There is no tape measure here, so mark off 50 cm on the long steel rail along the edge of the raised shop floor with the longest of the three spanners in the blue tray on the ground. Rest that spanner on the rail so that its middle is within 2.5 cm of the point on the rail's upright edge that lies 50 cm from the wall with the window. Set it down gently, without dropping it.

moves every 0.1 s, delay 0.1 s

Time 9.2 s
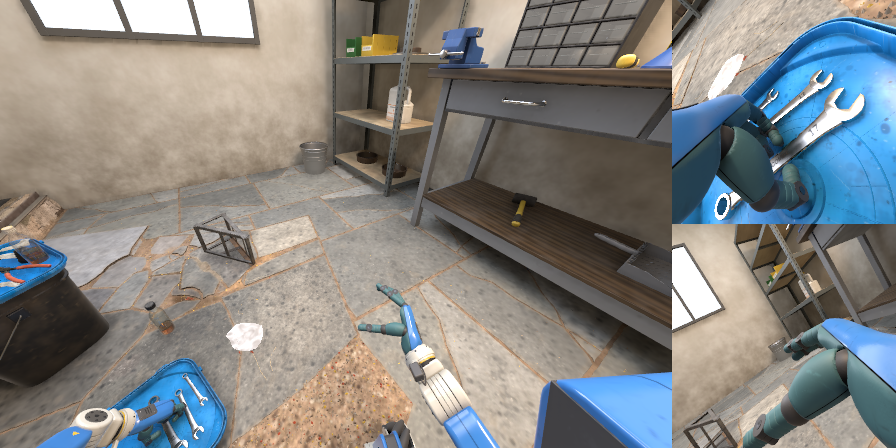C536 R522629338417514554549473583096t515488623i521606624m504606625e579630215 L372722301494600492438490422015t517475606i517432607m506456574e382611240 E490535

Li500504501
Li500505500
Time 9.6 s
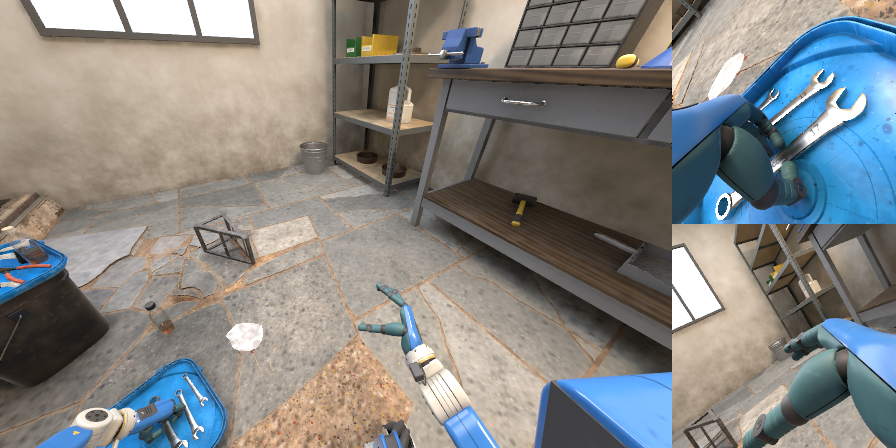C536 R522629338417514554549473583096t515488623i521606624m504606625e579630215 L372722301494600492438490422009t517471606i518437607m506457574e382611240 E490535

L501503498t500503501i500504501
Li500504501
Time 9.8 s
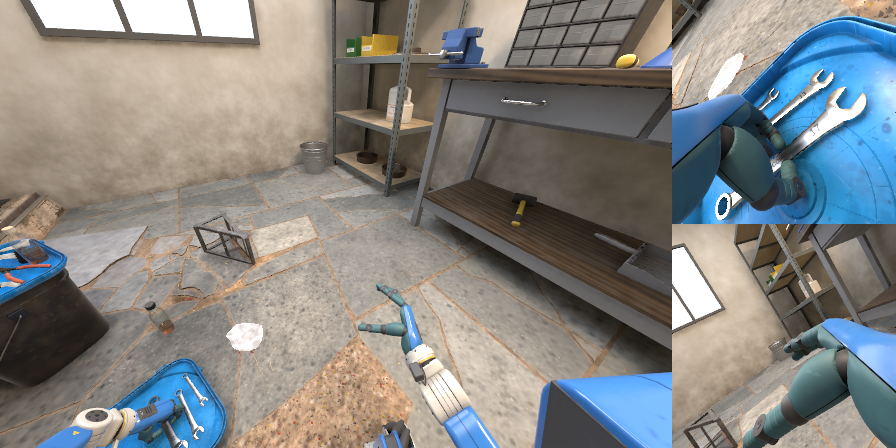C536 R522629338417514554549473583096t515488623i521606624m504606625e579630215 L372722301494600492438490422009t517472605i518440607m506457574e383611240 E490535

Li500504501
Li500505500
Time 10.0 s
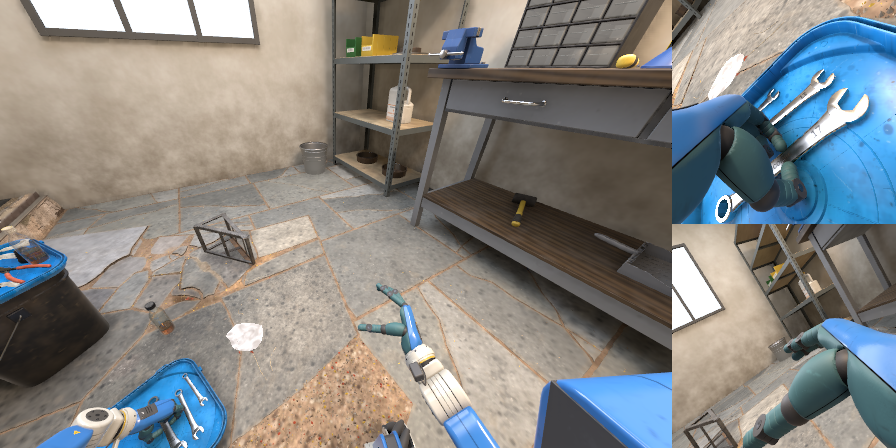C536 R522629338417514554549473583096t515488623i521606624m504606625e579630215 L372722301494600492438490422008t517473606i518442608m506457574e383611240 E490535

Li500500501
Lt500498500i500501499m500500499
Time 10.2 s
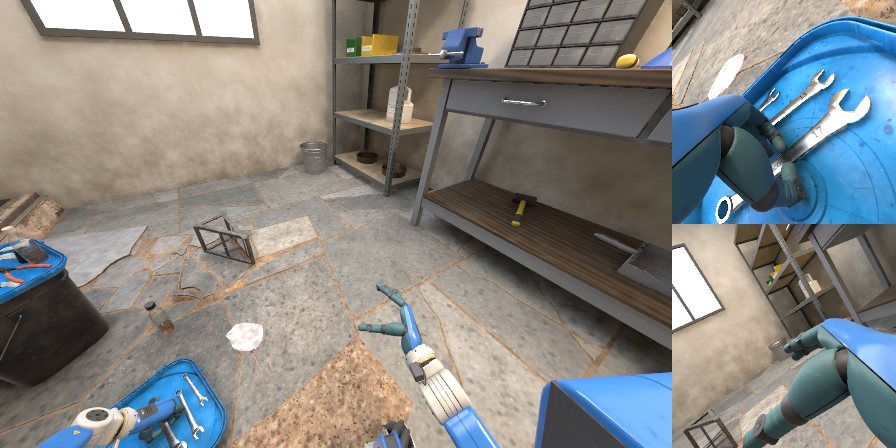C536 R522629338417514554549473583096t515488623i521606624m504606625e579630215 L372722301494600492438490422008t517473606i519444608m506457574e383611240 E490535

Lt501495499i501503498m500500497
Lt501495499i501504498
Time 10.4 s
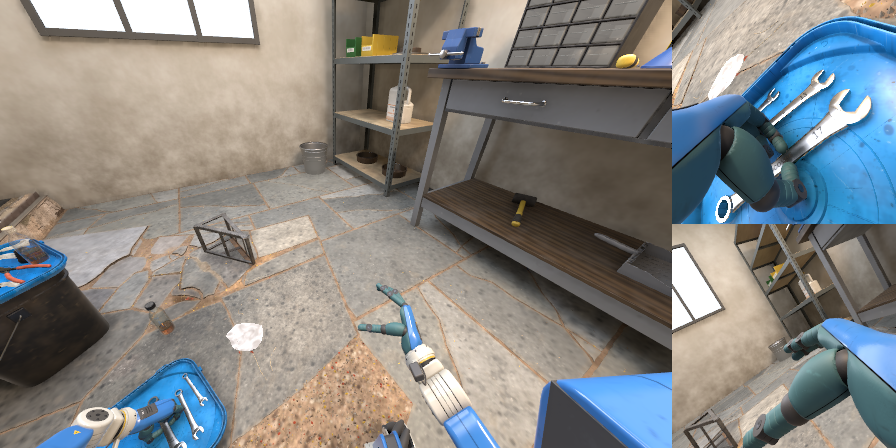C536 R522629338417514554549473583096t515488623i521606624m504606625e579630215 L372722301494599492438490422007t517471605i519443607m506456573e382611240 E490535

Lm500500497
Lm500500497
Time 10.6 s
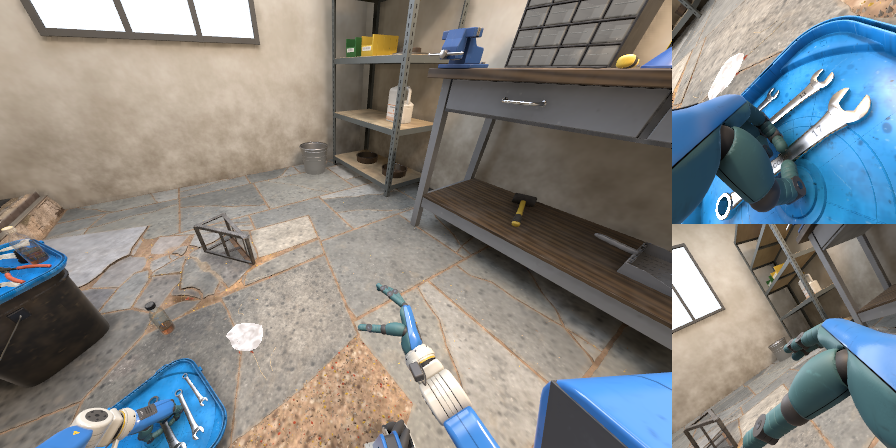C536 R522629338417514554549473583096t515488623i521606624m504606625e579630215 L372722301493599492438490422006t518470605i519442608m506456571e382611240 E490535

Lt500498499m500500497
hold
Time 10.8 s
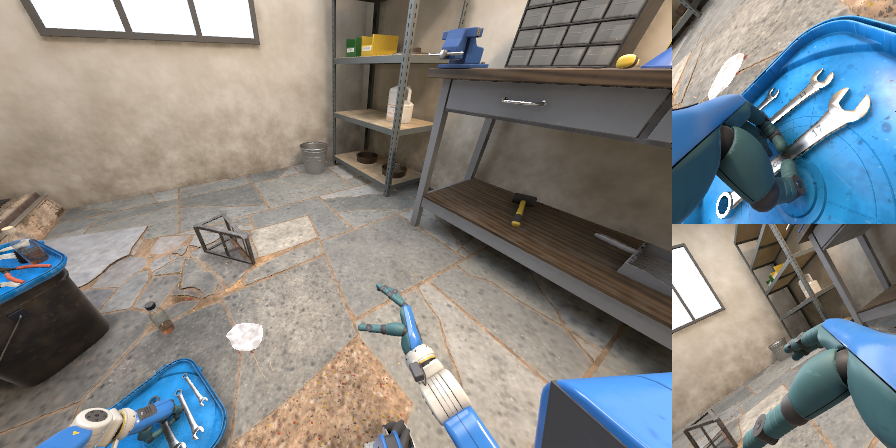C536 R522629338417514554549473583096t515488623i521606624m504606625e579630215 L372722301493599492438490422006t518470606i519442608m506456569e382611240 E490535

Lm500500497
L502499499
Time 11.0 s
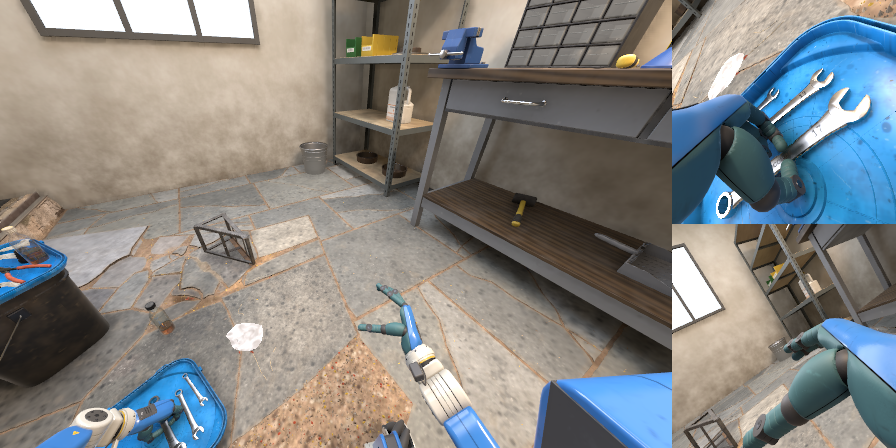C536 R522629338417514554549473583096t515488623i521606624m504606625e579630215 L372722301493599492438490422006t518470606i519442608m506456567e382611240 E490535

L502493499i501506497m500500497
L503485500
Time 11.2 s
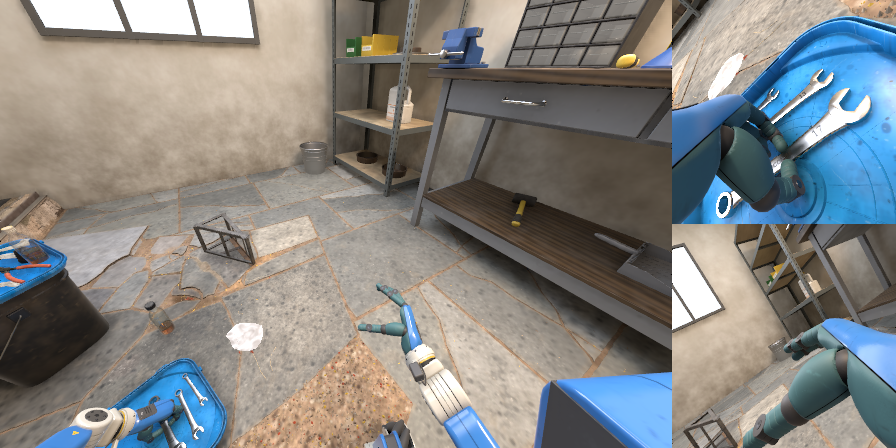C536 R522629338417514554549473583096t515488623i521606624m504606625e579630215 L373722301494599492438490422006t517470606i519442608m506456566e382610239 E490535

L503476502i501506497m500499497
L507470504
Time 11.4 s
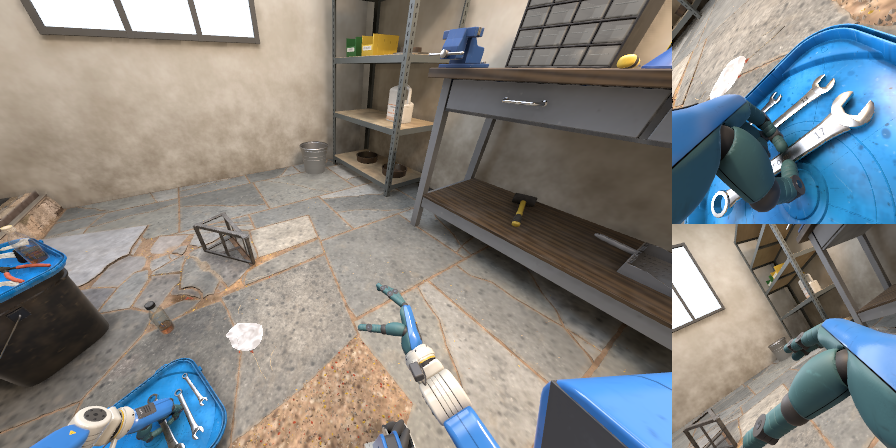C536 R522629338417514554549473583096t515488623i521606624m504606625e579630215 L373718301494599492438490422005t517470607i519443607m506456564e378607237 E490535

L511466506501501500500
L516461510503505501500
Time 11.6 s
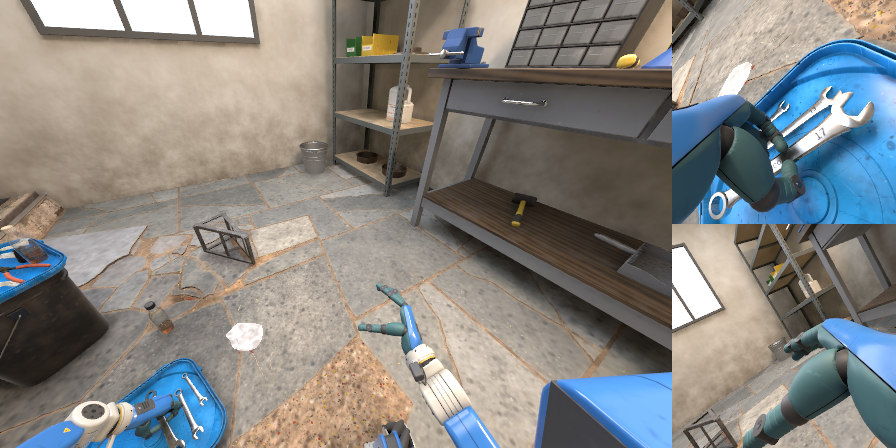C536 R522629338417514554549473583096t515488623i521606624m504606625e579630215 L375712302493599492438490422006t518470607i519443607m506455563e374601235 E490535

L521458513505509501500
L527457516506512501500
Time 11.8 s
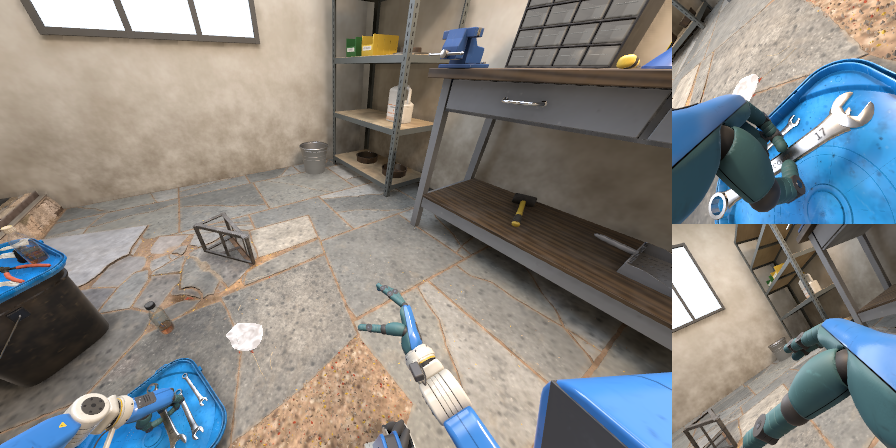C536 R522629338417514554549473583096t515488623i521606624m504606625e579630215 L380702305492600497432492427006t518470607i519443607m506455563e370595234 E490535

L531458518507514502500e489476500
L534459520508515502500
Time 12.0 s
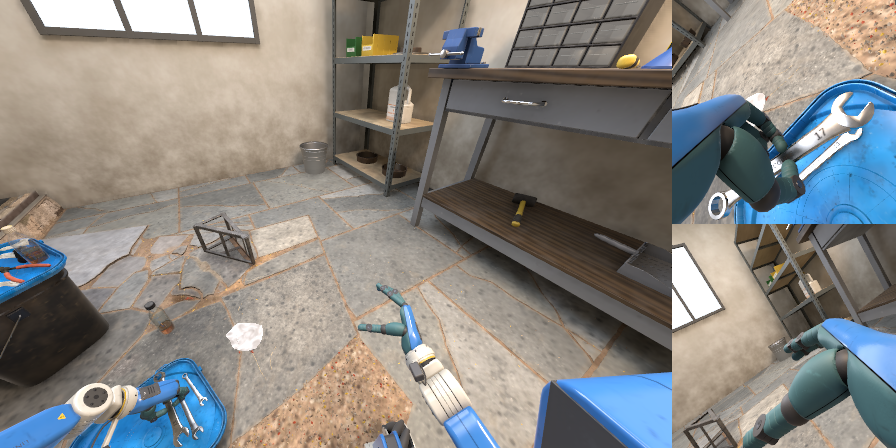C536 R522629338417514554549473583096t515488623i521606624m504606625e579630215 L385696308490600501427494432006t518470607i519443607m506455563e368589234 E490535

L535460521509516502500
L536462521509516502500
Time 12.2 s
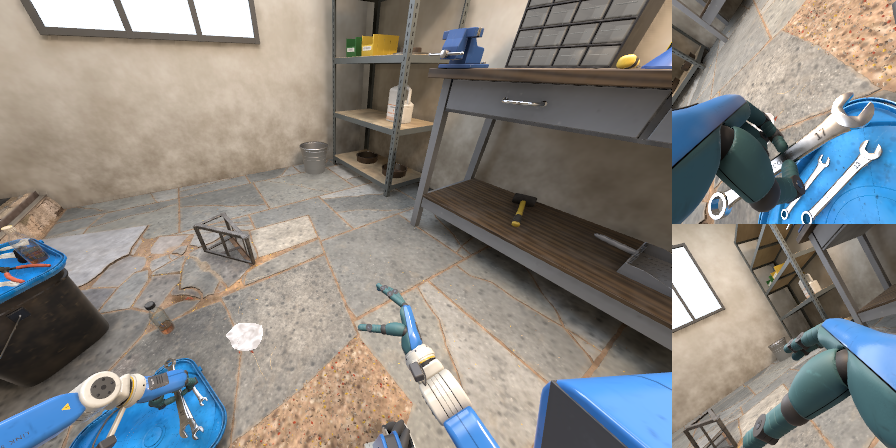C536 R522629338417514554549473583096t515488623i521606624m504606625e579630215 L394686314489599511418497442006t518470607i519443607m506455563e366585235 E490535

L537464522509517502500
L538465522509517502500
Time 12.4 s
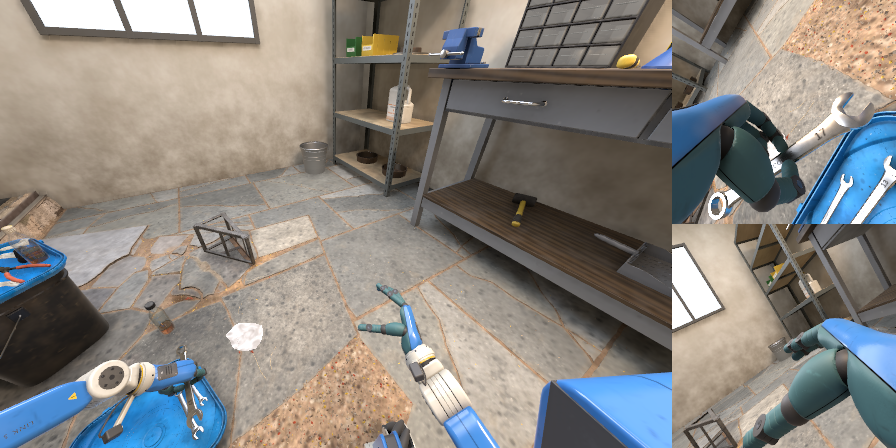C536 R522629338417514554549473583096t515488623i521606624m504606625e579630215 L399681317489598516414499450006t518470607i519443607m506455563e366583238 E490535

L538465522508517502500t500497497i500504499
L537465522508516502500
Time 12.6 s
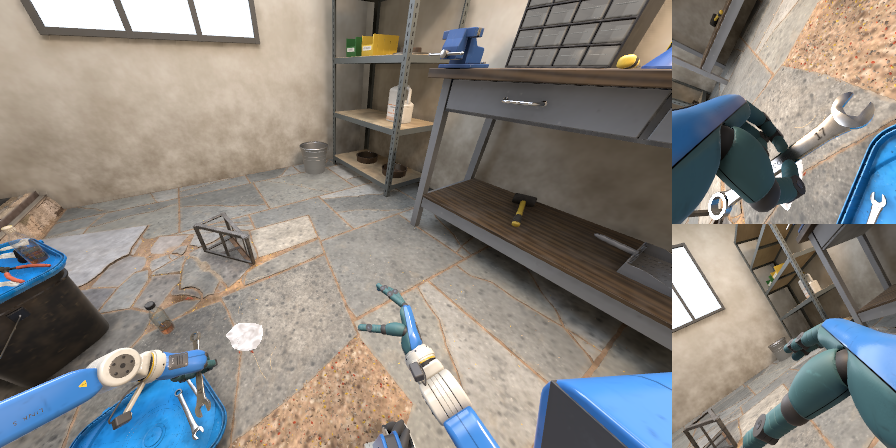C536 R522629338417514554549473583096t515488623i521606624m504606625e579630215 L407674322490597523408500460006t518470607i519443607m506455563e365581240 E490535

L537465523509516502500
L535467521508515502500
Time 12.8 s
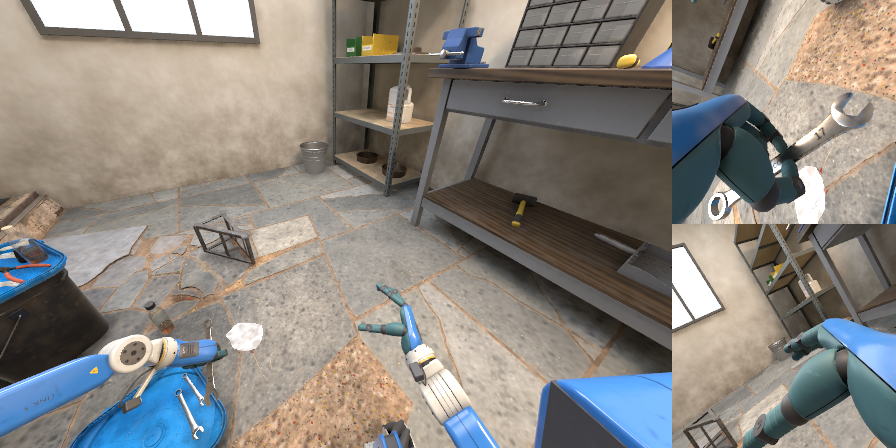C536 R522629338417514554549473583096t515488623i521606624m504606625e579630215 L416666328492595532404501473006t517470607i519443608m506455563e366579244 E490535

L533467519507513502500
L528468517506511502500
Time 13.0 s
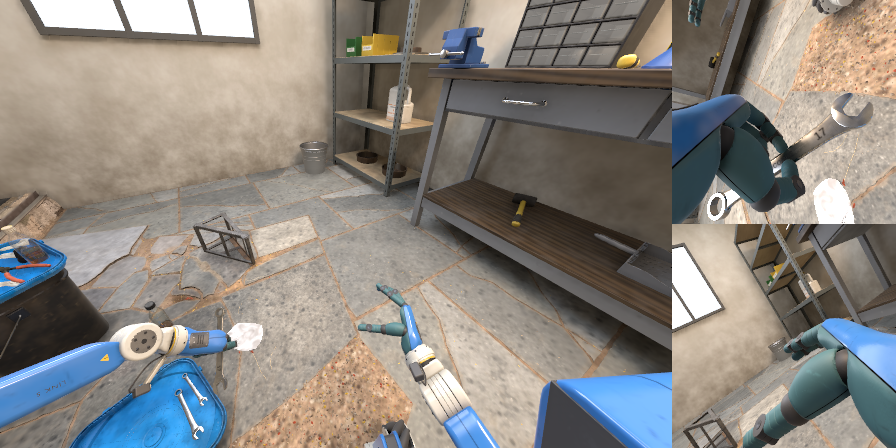C536 R522629338417514554549473583096t515488623i521606624m504606625e579630215 L421661331494593535402501480006t517470607i518443608m506455563e366578247 E490535

L522470513505509501500
L515473509504507501500
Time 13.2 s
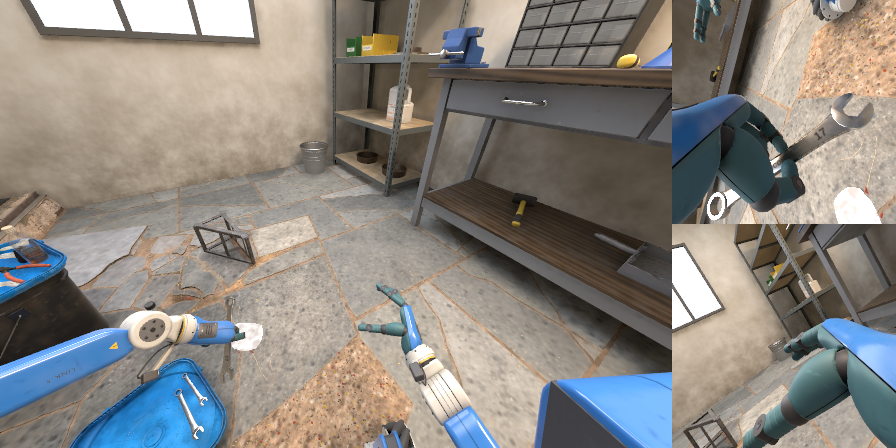C536 R522629338417514554549473583096t515488623i521606624m504606625e579630215 L427654334495592540401500488006t517470607i518443608m506455563e367577250 E490535

L510476505503506500500
L504485503502504500500
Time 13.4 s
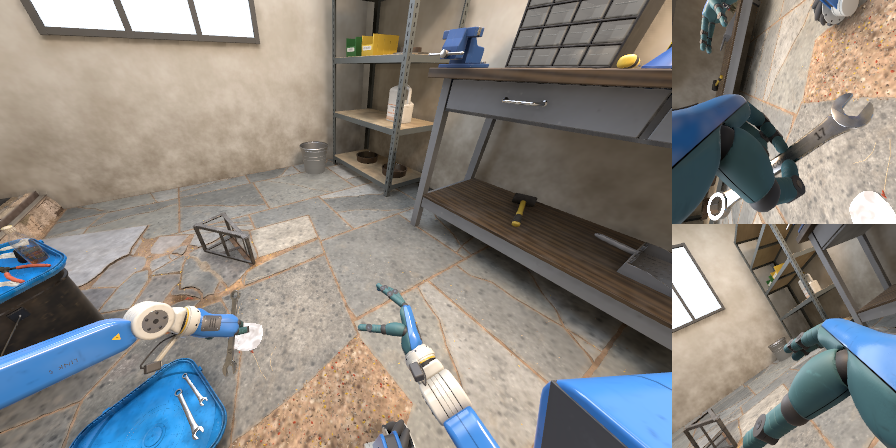C536 R522629338417514554549473583096t515488623i521606624m504606625e579630215 L428650335496591541400500491006t517470607i518443608m506455563e367576251 E490535

hold
L500498500
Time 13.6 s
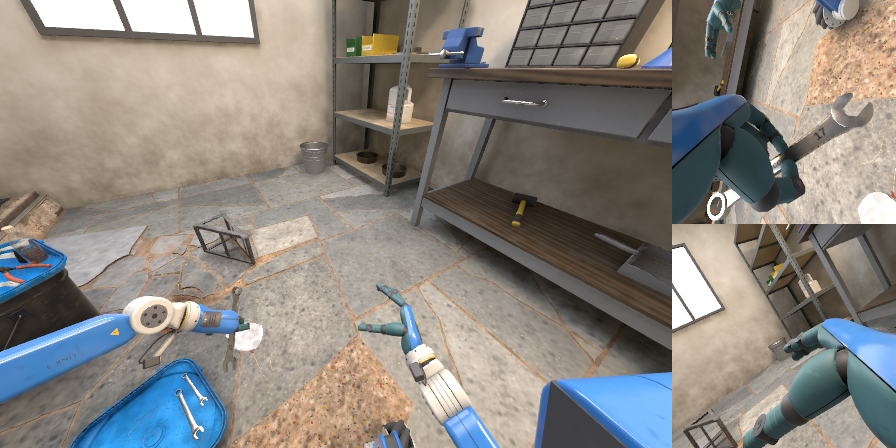C536 R522629338417514554549473583096t515488623i521606624m504606625e579630215 L429649336497591542400500493006t517470607i518443608m506455563e367575251 E490535

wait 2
B502499500
B507497500
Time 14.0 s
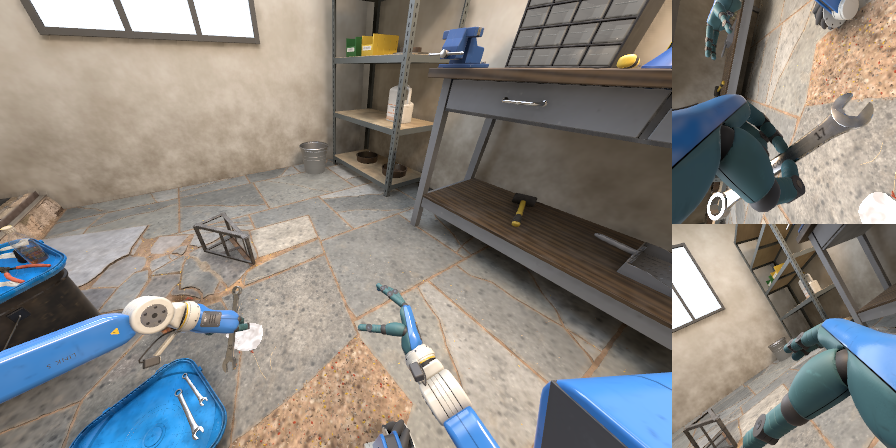C536 R522629338417514554549473583096t515488623i521606624m504606625e579630215 L429649336497591542400500493006t517470607i518443608m506455563e367575251 E490535

B515495499
R501500500 B523492499
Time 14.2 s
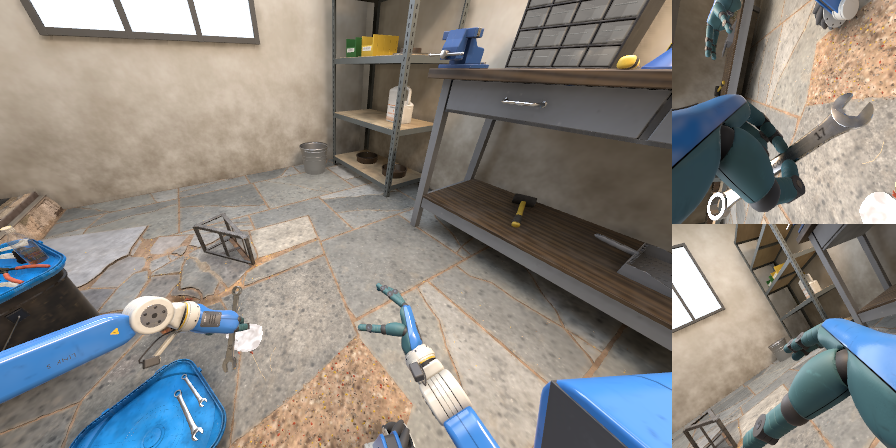C536 R522629338417514554549473583096t515488623i521606624m504606625e579630216 L429649336497591542400501493006t517470607i518443608m506455563e367575252 E490535

B531489499
B538486499
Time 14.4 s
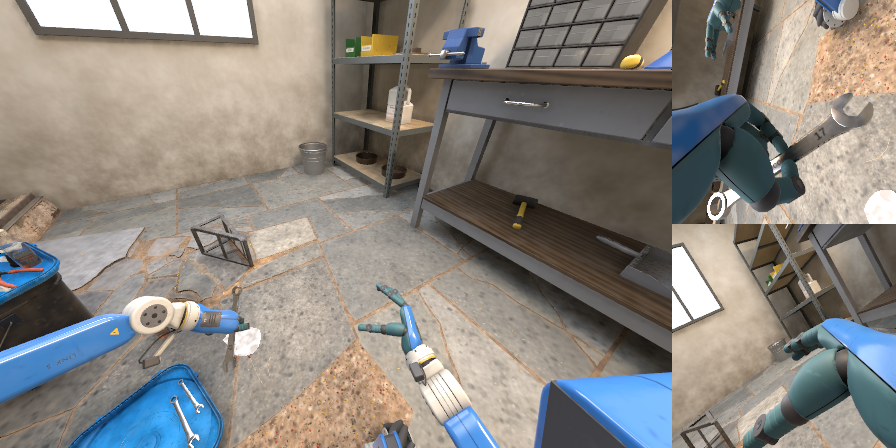C536 R522629338417515554549473583096t515488623i521606624m504606625e580630217 L429649336497591542400501492006t517470607i518443608m506455563e367575253 E490535

B544483498
B550481498
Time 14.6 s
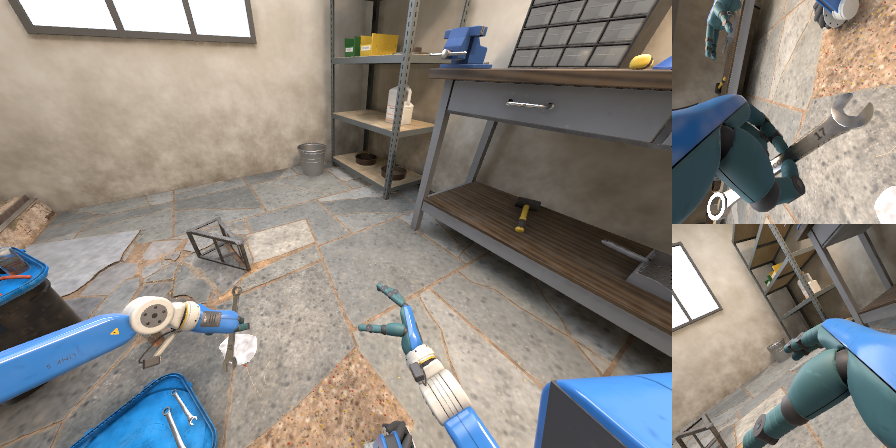C536 R522629338417514554549473583096t515488623i521606624m504606625e580630218 L429649336497591542400501492006t517470607i518443608m506455563e368575254 E490535

B556479498
B560478498
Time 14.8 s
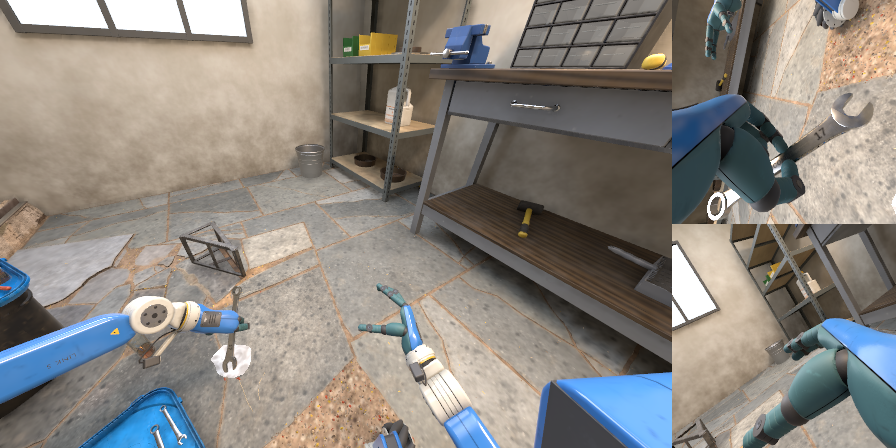C536 R522629338417514554549474583096t515488623i521606624m504606625e580630218 L429649336497591542400500492006t517470607i518443608m506455563e367575254 E490535

B564476498
B566476498
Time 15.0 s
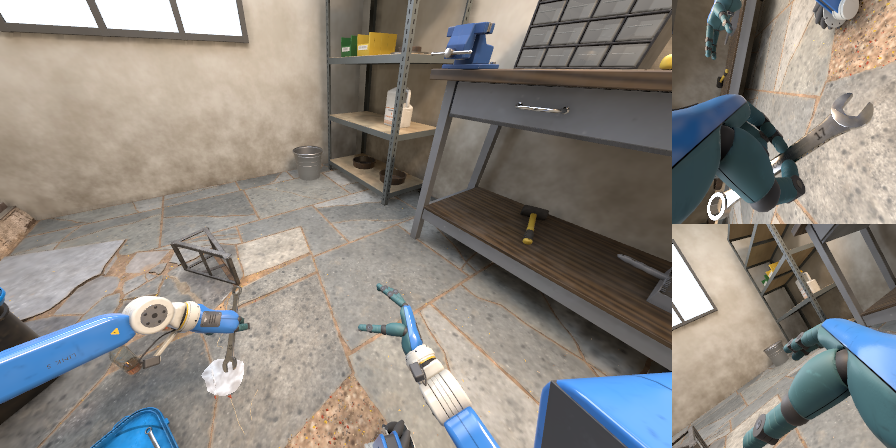C536 R522629337417515554549474583096t515488623i521606624m504606625e580630218 L429649336497591542400500492006t517470607i518443608m506455563e368575254 E490535

B569475498
B569474498
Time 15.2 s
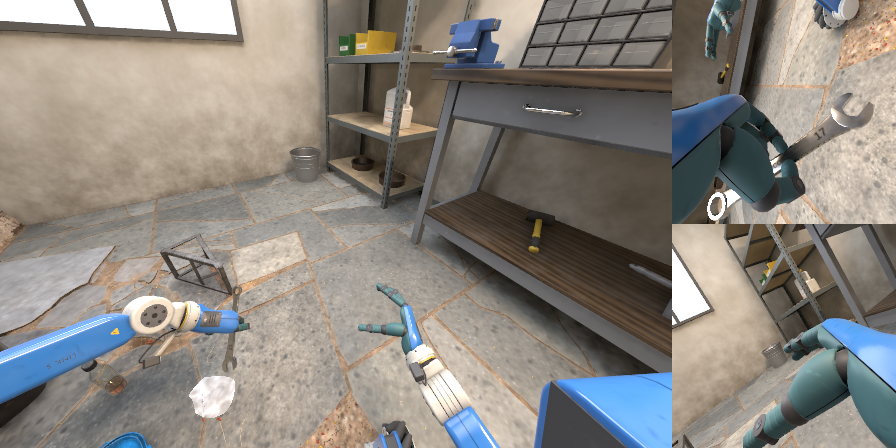C536 R522629338417514554549473583096t515488623i521606624m504606625e580630219 L429649336497591542400500492006t517470607i518443608m506455563e367575255 E490535

B569474497
B568475497
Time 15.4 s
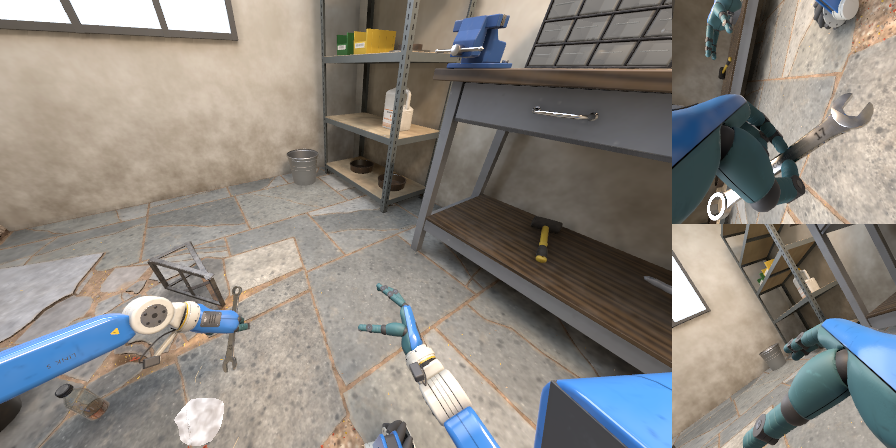C536 R522629337417515554549473583096t515488623i521606624m504606625e580630219 L429649336497591542400501493006t517470607i518443608m506455563e368575255 E490535

B566476498
B563477498
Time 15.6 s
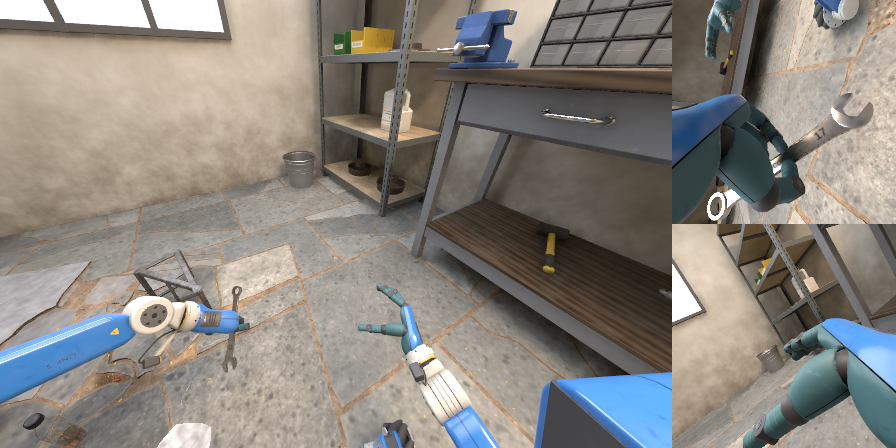C536 R522629337417515554549473583096t515488623i521606624m504606625e579630215 L429649336497591542400500492006t517470607i518443608m506455563e367575251 E490535

B558478498
B553480498
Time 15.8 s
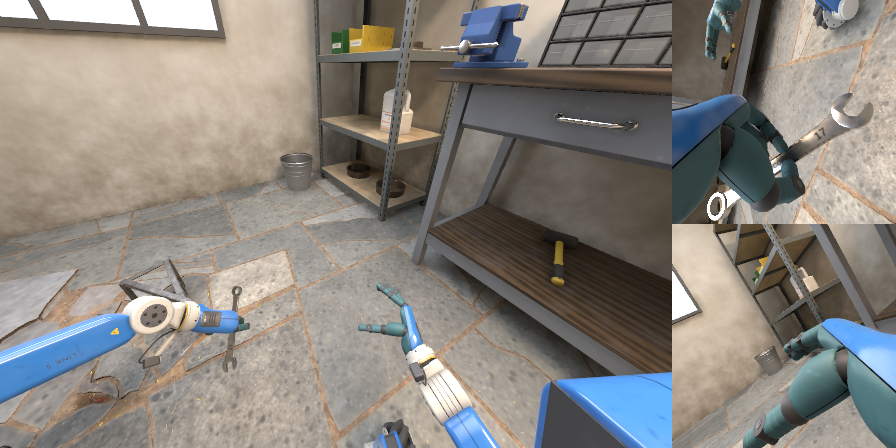C536 R522629337417514554549474583096t515488623i521606624m504606625e579630215 L428649336497591542400500492006t517470607i518443608m506455563e367575251 E490535

B548482498
B542484498
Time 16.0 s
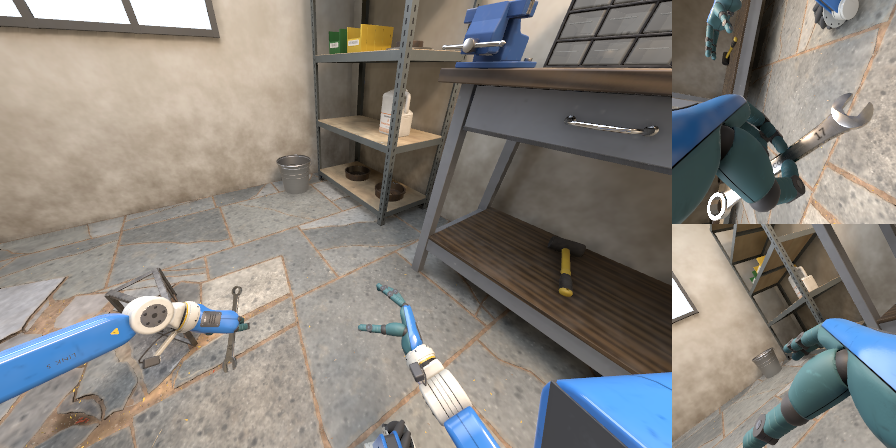C536 R522629337417514554549474583096t515488623i521606624m504606625e579630215 L428649335497591542400500492006t517470607i518443608m506455563e366575251 E490535

B535487499
B528490499
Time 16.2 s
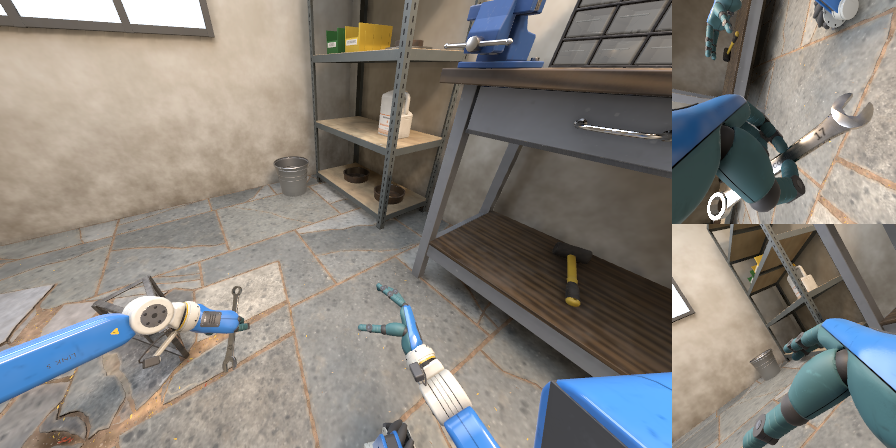C536 R522629337417514554549474583096t515488623i521606624m504606625e579630216 L428649335497591542400500492006t517470607i518443608m506455563e367575252 E490535

B520493500
B512496500
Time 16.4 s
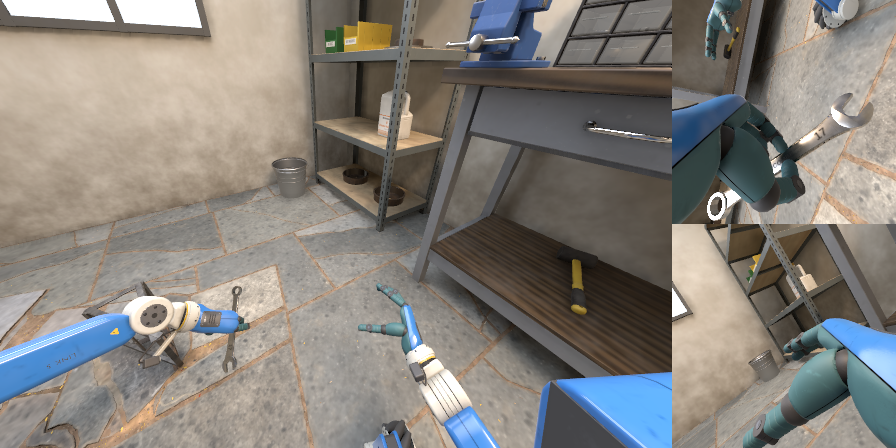C536 R522629337417514554549474583096t515488623i521606624m504606625e579630216 L428649335497591542400500492006t517470607i518443608m506455563e367575251 E490535

hold
B503499501
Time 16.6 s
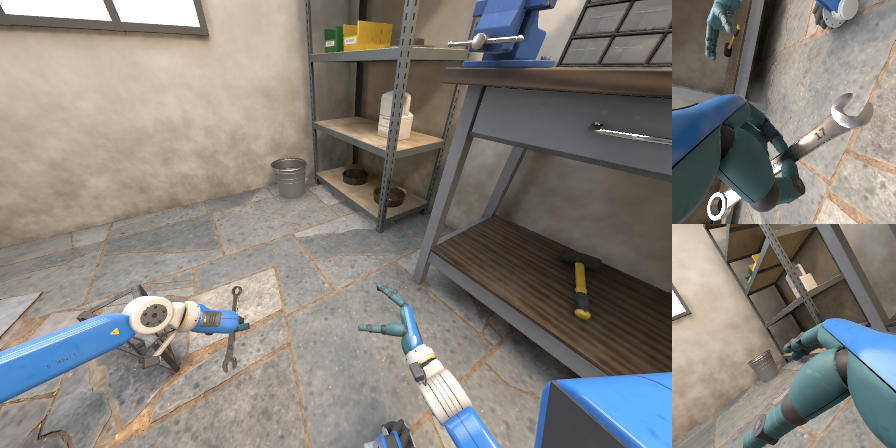C536 R522629337417514554549474583096t515488623i521606624m504606625e579630215 L428649335497591542400500492006t517470607i518443608m506455563e366575251 E490535

B506499502
B511498504
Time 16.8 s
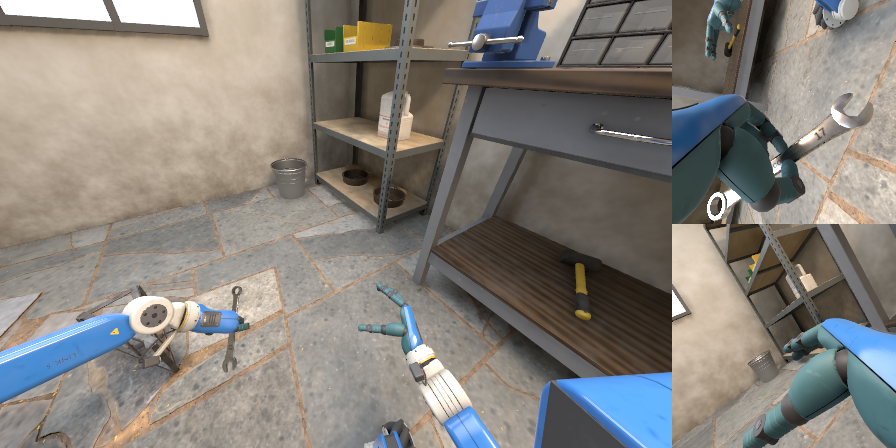C536 R522629338417514554549473583096t515488623i521606624m504606625e579630216 L429649336497591542400500492006t517470607i518443608m506455563e367575251 E490535

B515498506
B519497508
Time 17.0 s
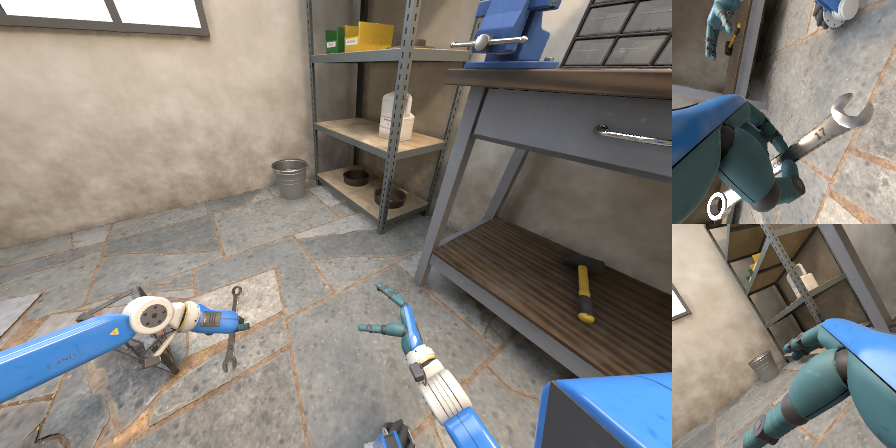C536 R522629337417514554549473583096t515488623i521606624m504606625e579630216 L429649336497591542400500492006t517470607i518443608m506455563e367575251 E490535

B523497510
B527497511
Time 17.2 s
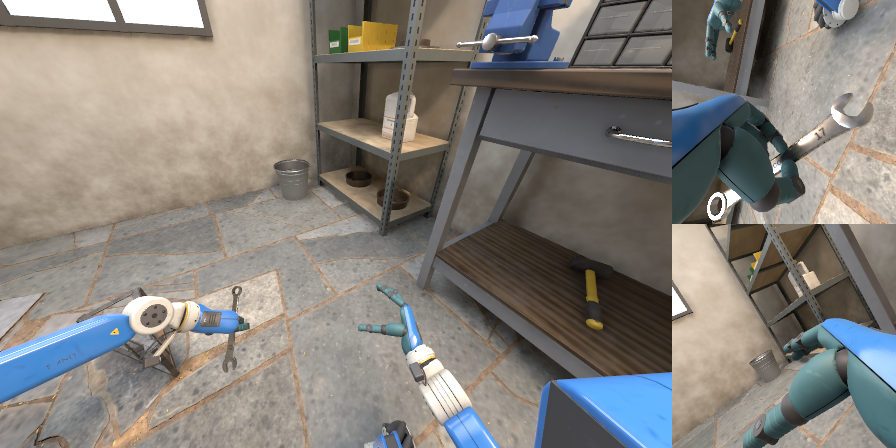C536 R522629338417514554549473583096t515488623i521606624m504606625e579630215 L429649336497591542400500492006t517470607i518443608m506455563e367575251 E490535

B531496512
B535496514
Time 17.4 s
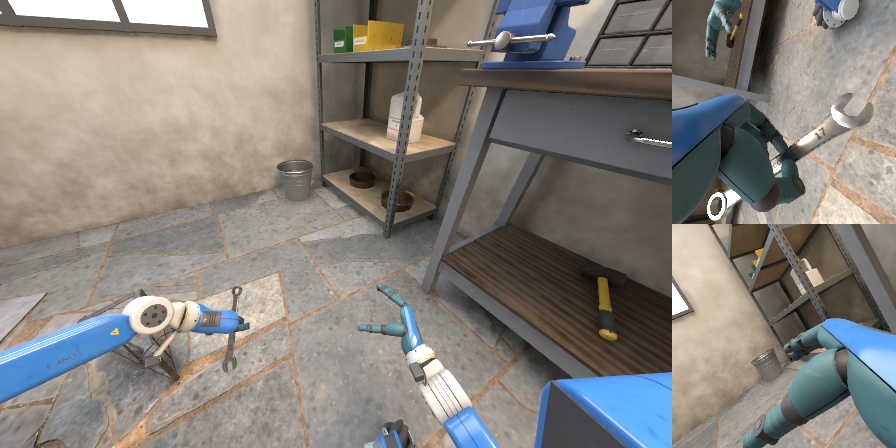C536 R522629338417514554549473583096t515488623i521606624m504606625e579630217 L428649336497591542400500492006t517470607i518443608m506455563e366575252 E490535

B539495516
B542495517
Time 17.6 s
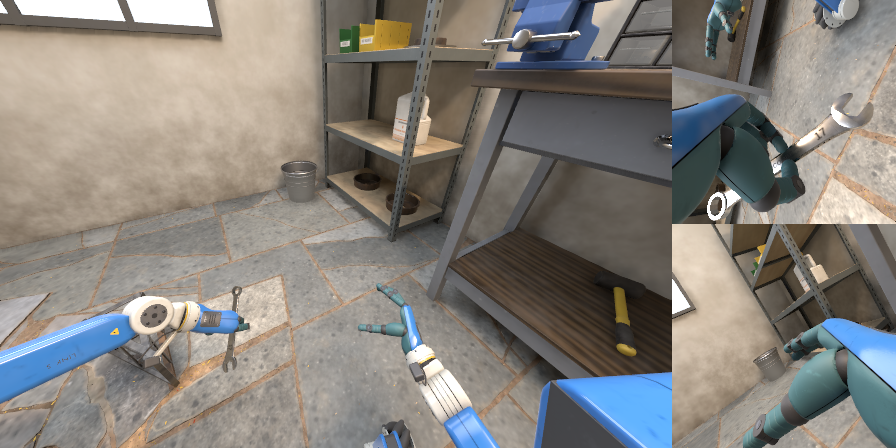C536 R522629338417514554549473583096t515488623i521606624m504606625e579630215 L428649336497591542400500492006t517470607i518443608m506455563e367575251 E490535

B545494518
B549494520
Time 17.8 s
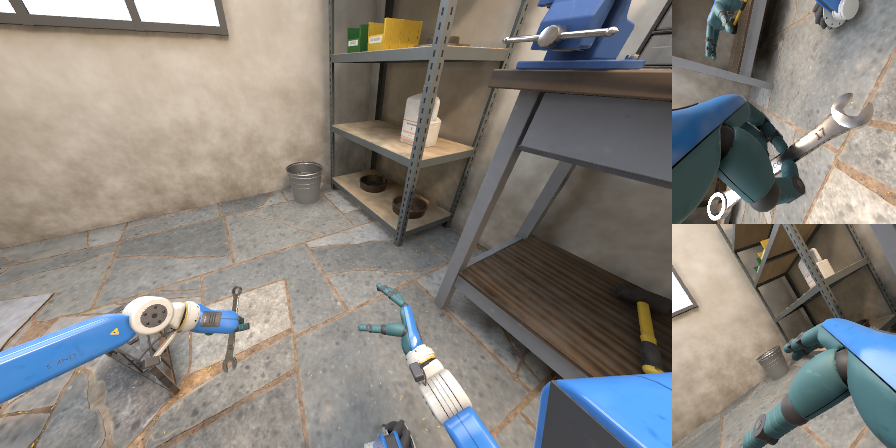C536 R522629338417514554549473583096t515488623i521606624m504606625e579630218 L428649336497591542400500492006t517470607i518443608m506455563e366575252 E490535

B553493521
B556493522
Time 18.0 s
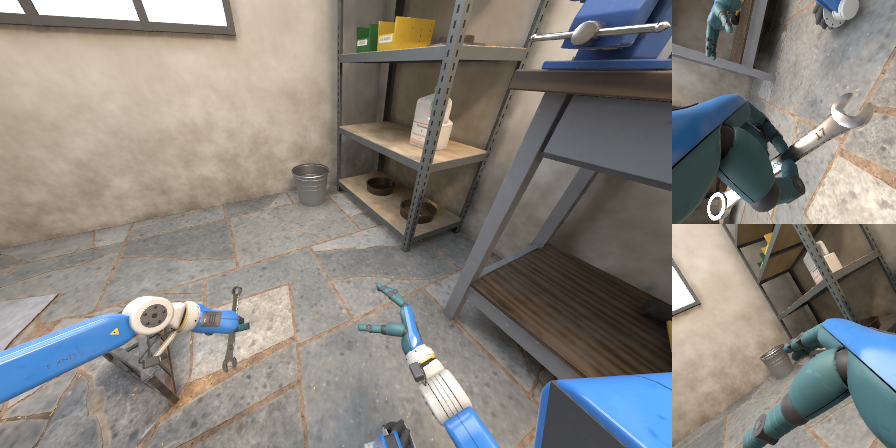C536 R522629338417514554549473583096t515488623i521606624m504606625e579630219 L428649336497591542400500492006t517470607i518443608m506455563e366575253 E490535

B558493524
B561493525
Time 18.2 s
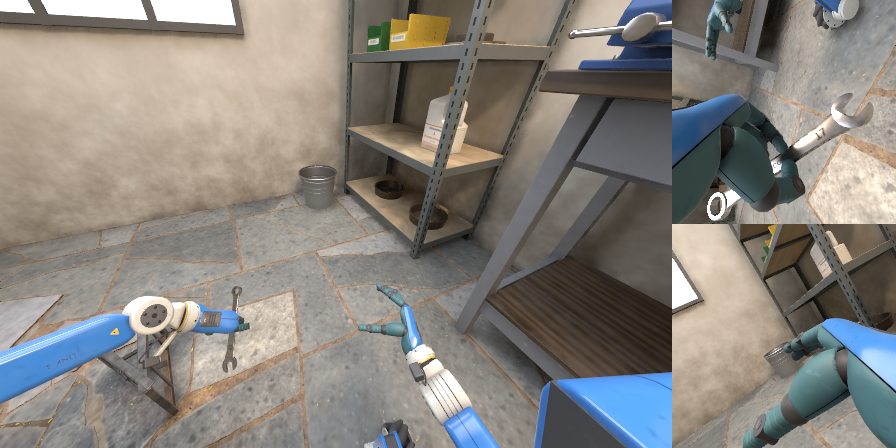C536 R522629337417514554549474583096t515488623i521606624m504606625e579630219 L428649336497591542400500492006t517470607i518443608m506455563e366575252 E490535

B564493526
B566492526
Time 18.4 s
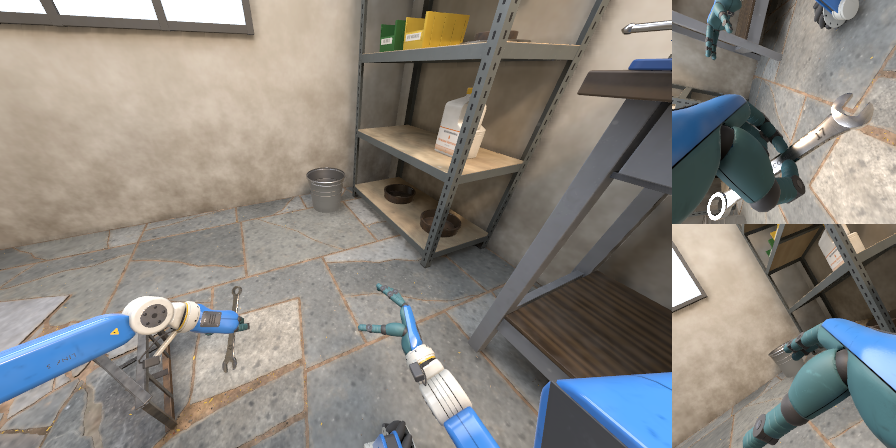C536 R522629337417514554549473583096t515488623i521606624m504606625e579630219 L428649336497591542400500492006t517470607i518443608m506455563e366575253 E490535

B569492528
B571492529
